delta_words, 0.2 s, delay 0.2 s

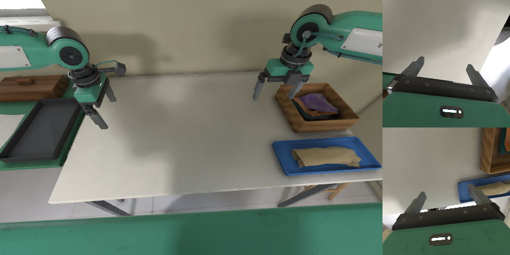R 274 361 404, 0 100 0, 100 0 6, 110. L -274 388 358, 1 100 1, 6 1 -100, 110. Head -3 53. Camera 572, 0 80 60, 100 0 0

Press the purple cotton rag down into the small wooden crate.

done
